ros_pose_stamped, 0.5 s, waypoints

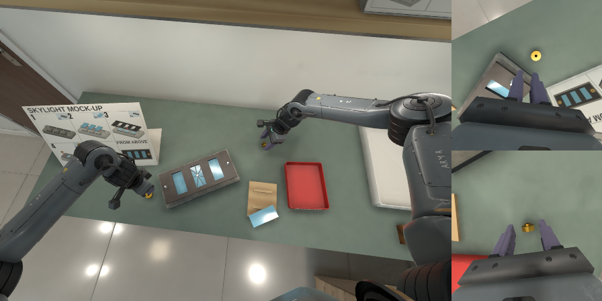R 508 -327 47, 6 28 -96, 98 -19 0, 50. L 468 196 118, 0 0 -100, 86 52 0, 18. Base. Camera 215 -21 844, 37 -14 -92, -36 -93 0
right_pose: {position: {x: 0.5083, y: -0.3272, z: 0.0474}, orientation: {x: -0.764, y: -0.629, z: -0.111, w: 0.091}}
right_gripper: {position: 0.0499}
left_pose: {position: {x: 0.4675, y: 0.1961, z: 0.1185}, orientation: {x: -0.491, y: -0.871, z: -0.001, w: 0.001}}
left_gripper: {position: 0.0180}
base: {forward: 0.0000, left: 0.0000, turn_left: 0.000}

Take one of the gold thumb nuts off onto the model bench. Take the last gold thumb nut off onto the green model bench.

right_pose: {position: {x: 0.5070, y: -0.3369, z: 0.0455}, orientation: {x: -0.697, y: -0.571, z: -0.333, w: 0.276}}
left_pose: {position: {x: 0.4677, y: 0.1962, z: 0.1186}, orientation: {x: -0.490, y: -0.872, z: -0.001, w: 0.001}}
base: {forward: 0.0001, left: 0.0002, turn_left: 0.000}
